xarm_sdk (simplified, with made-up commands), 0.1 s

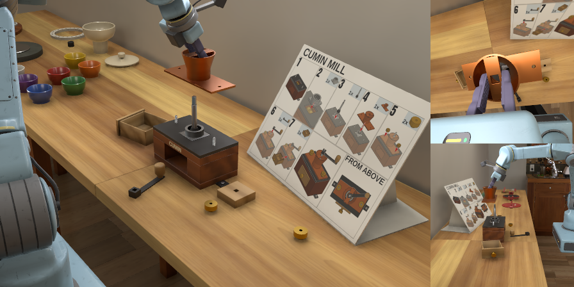R 572 204 275, 49 1 -87, 2 -100 0, 21. Base. Camera -148 -772 672, 55 70 -45, 79 -61 1
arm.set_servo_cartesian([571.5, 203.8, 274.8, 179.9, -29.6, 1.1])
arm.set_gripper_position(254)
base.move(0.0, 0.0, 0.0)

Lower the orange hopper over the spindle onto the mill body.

arm.set_servo_cartesian([550.3, 191.2, 239.8, 179.9, -29.6, 0.3])
arm.set_gripper_position(2)
